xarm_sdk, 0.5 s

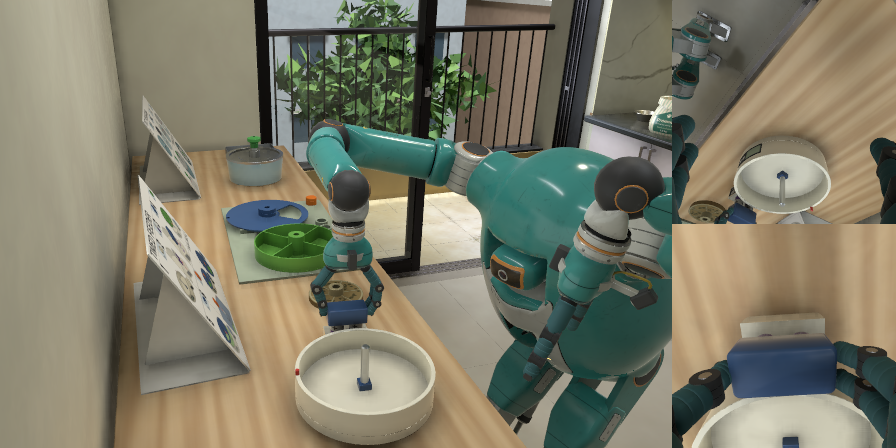R 478 -87 91, 1 0 -100, -95 30 0, 70, tips 0 -44 145, 12 42 147, -12 43 147. L 383 308 223, 11 -20 -97, 89 46 1, 126, tips 0 75 145, 12 -74 147, -12 -74 147. Base. Camera 948 767 675, -43 -82 -39, -89 46 1
right.set_servo_cartesian([478.0, -87.0, 91.2, -179.7, 0.2, -107.4])
right.set_gripper_position(472)
right.move_thumb(0.0, -44.5, 145.3)
right.move_index(11.5, 42.5, 146.5)
right.move_middle(-11.5, 42.7, 146.6)
left.set_servo_cartesian([383.4, 307.9, 223.2, 179.5, 13.3, 117.1])
left.set_gripper_position(850)
left.move_thumb(0.0, 75.1, 145.4)
left.move_index(11.5, -74.1, 146.5)
left.move_middle(-11.5, -74.1, 146.5)
base.move(0.0, 0.0, 0.0)

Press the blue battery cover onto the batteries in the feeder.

right.set_servo_cartesian([478.2, -87.0, 78.0, -179.7, 0.3, -107.4])
right.set_gripper_position(374)
right.move_thumb(0.0, -21.2, 141.6)
right.move_index(11.5, 22.8, 143.7)
right.move_middle(-11.5, 23.1, 143.7)
left.set_servo_cartesian([383.3, 307.9, 223.2, 179.5, 13.3, 117.1])
base.move(-0.2, -0.1, 0.0)
